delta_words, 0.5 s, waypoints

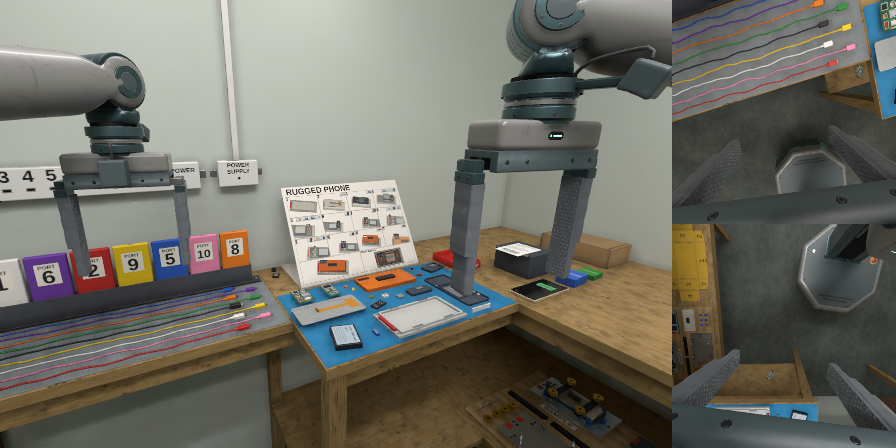R 202 152 345, 0 100 0, -95 0 -31, 128. L -311 190 477, 0 100 0, 95 0 32, 128. Base. Head -18 15. Camera 414, 0 26 97, 100 0 0

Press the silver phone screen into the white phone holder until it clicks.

R right 1 L right 1 B631433526
